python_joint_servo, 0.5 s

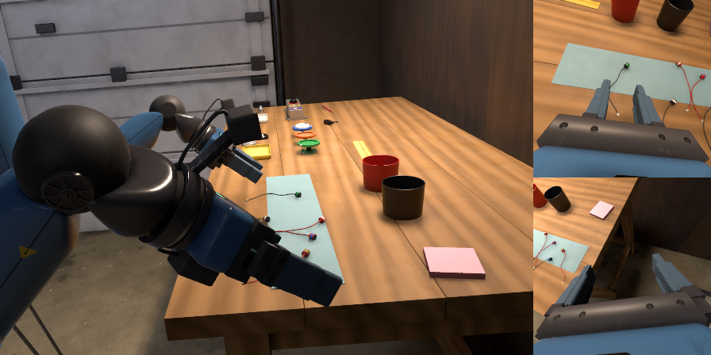R joints 16 3 133 29 -92 154, 529 -233 152, 71 30 -64, 39 -92 0, 94. L joints 22 -4 122 22 -73 154, 537 314 66, 76 -8 -64, -11 -99 0, 39. Torso joints 613. Camera 477 -613 377, 9 94 -33, 99 -12 -8
right.servo_j([0.278, 0.046, 2.313, 0.500, -1.607, 2.681])
right.gripper.move(0.094)
left.servo_j([0.386, -0.066, 2.128, 0.389, -1.274, 2.688])
left.gripper.move(0.039)
torso.move(0.613)

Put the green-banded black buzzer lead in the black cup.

left.servo_j([0.439, -0.178, 2.206, 0.432, -1.244, 2.637])
